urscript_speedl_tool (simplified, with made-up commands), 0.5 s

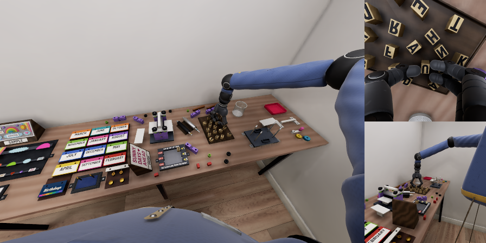R 280 733 650, 0 100 0, -53 0 85, 18, tips 0 -21 159, 15 19 160, -15 20 160. Base. Camera 761, 0 75 67, 100 0 0

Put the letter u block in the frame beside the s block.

speedl(in_tool([0.000, 0.000, 0.000, 0.00, 0.00, 0.00]), a=5)
rq_move(255)
set_thumb([0.000, 0.010, -0.004])
set_index([0.000, -0.009, -0.002])
set_middle([0.000, -0.011, -0.004])
set_base([0.000, 0.000, 0.000])
